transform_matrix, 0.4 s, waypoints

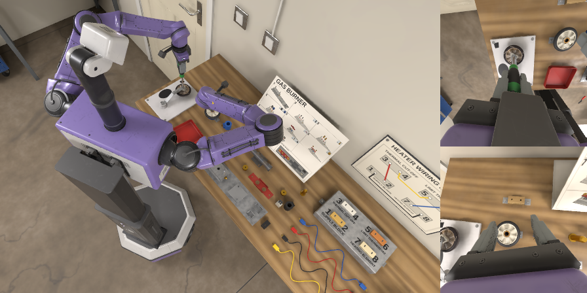R 494 -200 120, 56 -12 -82, -20 -98 0, 70. L 539 27 207, 0 0 -100, -67 -74 0, 25. Base. Camera -275 -451 1250, 44 13 -89, 40 -92 7
right matrix: 0.802 -0.200 0.563 0.494 -0.162 -0.980 -0.117 -0.200 0.575 0.003 -0.818 0.120; gripper: 0.070
left matrix: 0.742 -0.671 -0.001 0.539 -0.671 -0.742 -0.001 0.027 0.000 0.002 -1.000 0.207; gripper: 0.025
base: 0.000 0.000 0.000

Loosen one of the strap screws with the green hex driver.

right matrix: 0.799 -0.320 0.510 0.486 -0.317 -0.944 -0.095 -0.198 0.511 -0.086 -0.855 0.119; gripper: 0.030
left matrix: 0.743 -0.669 -0.003 0.539 -0.669 -0.743 -0.002 0.027 0.000 0.004 -1.000 0.213; gripper: 0.009
